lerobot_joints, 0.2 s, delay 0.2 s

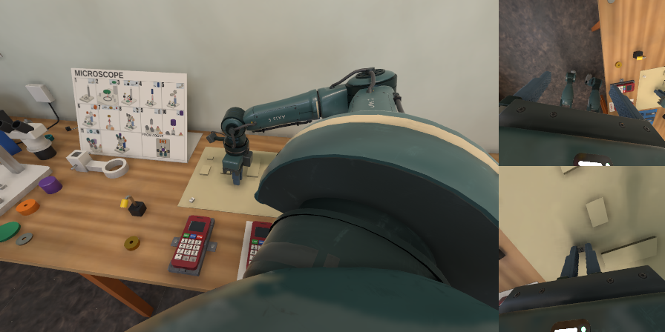R joints 54 85 -75 109 -100 72 8, 356 -433 801, 0 0 -100, 29 -96 0, 14. L joints 121 24 -98 83 -63 98 -122, 471 96 1120, 0 0 -100, 0 -100 0, 110. Torso joints 353. Base. Head -57 43. Camera 75 -69 1286, 40 -61 -68, -84 -55 0
{"right_j1.pos": 54.3, "right_j2.pos": 85.2, "right_j3.pos": -74.7, "right_j4.pos": 109.2, "right_j5.pos": -99.8, "right_j6.pos": 71.6, "right_j7.pos": 8.0, "right_grip.pos": 13, "left_j1.pos": 121.1, "left_j2.pos": 24.3, "left_j3.pos": -98.4, "left_j4.pos": 82.7, "left_j5.pos": -62.6, "left_j6.pos": 98.3, "left_j7.pos": -121.7, "left_grip.pos": 100, "t1.pos": 352.9, "forward.pos": 0.0, "left.pos": 0.0, "turn_left.pos": 0.0, "pan.pos": -56.9, "tilt.pos": 43.0}

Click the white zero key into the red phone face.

{"right_j1.pos": 54.8, "right_j2.pos": 85.7, "right_j3.pos": -74.1, "right_j4.pos": 109.8, "right_j5.pos": -99.3, "right_j6.pos": 72.6, "right_j7.pos": 8.0, "right_grip.pos": 8, "left_j1.pos": 121.1, "left_j2.pos": 24.3, "left_j3.pos": -98.4, "left_j4.pos": 82.7, "left_j5.pos": -62.6, "left_j6.pos": 98.3, "left_j7.pos": -121.7, "left_grip.pos": 100, "t1.pos": 353.0, "forward.pos": -0.1, "left.pos": 0.2, "turn_left.pos": 0.0, "pan.pos": -56.8, "tilt.pos": 43.0}
